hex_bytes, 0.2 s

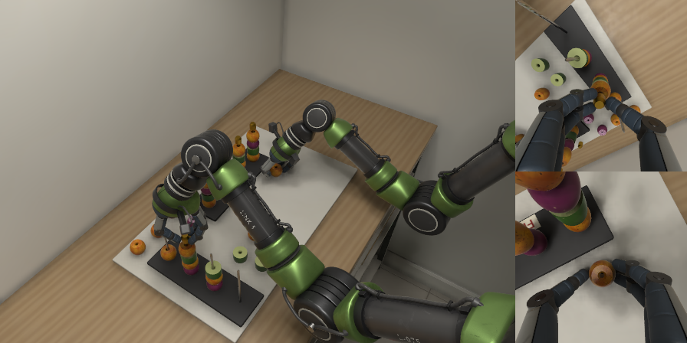R 51 867 866, -19 94 28, 83 0 56, 32, tips 0 -26 145, 12 23 147, -12 24 147. L -157 741 539, 0 100 0, -97 0 -26, 12, tips 0 15 145, 12 -14 146, -12 -14 147. Base. Camera 900, 0 71 70, 100 0 0

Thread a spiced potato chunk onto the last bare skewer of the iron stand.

8037F880A800800800DFC8007E180D8008028018007DF8008017FD849800800800C3880088680180076F80280076F800800800800
